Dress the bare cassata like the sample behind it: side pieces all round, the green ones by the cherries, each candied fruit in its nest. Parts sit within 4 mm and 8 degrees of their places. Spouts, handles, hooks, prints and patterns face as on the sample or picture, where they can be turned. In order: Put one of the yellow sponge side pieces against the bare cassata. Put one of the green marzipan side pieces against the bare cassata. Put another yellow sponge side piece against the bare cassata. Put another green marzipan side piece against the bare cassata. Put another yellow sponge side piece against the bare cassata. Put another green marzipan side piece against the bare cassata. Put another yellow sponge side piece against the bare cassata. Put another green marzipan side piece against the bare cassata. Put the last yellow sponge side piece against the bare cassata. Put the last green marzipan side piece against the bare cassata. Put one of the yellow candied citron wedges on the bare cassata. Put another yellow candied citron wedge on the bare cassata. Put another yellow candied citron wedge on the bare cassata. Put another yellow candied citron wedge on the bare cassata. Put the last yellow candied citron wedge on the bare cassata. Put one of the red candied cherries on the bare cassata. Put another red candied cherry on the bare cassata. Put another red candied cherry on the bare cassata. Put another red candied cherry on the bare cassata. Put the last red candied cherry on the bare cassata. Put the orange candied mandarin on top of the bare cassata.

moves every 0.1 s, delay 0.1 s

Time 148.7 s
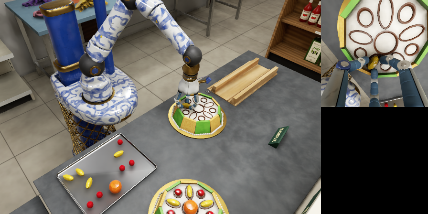C544 R528691450500600500481500402030t500477647i520511646m480511647e471590494

R489475492500501500500e486490499
R478471484500502500500i501501500m499501500
R463480473500504500500
R452493464500506501500
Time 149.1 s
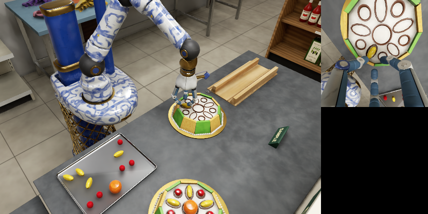C544 R523682447501600500479500402032t500475647i521512646m479512647e464585492

R447499460500507501500
R447500460500507501500
R446500460500508501500e481492484
R446500460500509501500e484494485
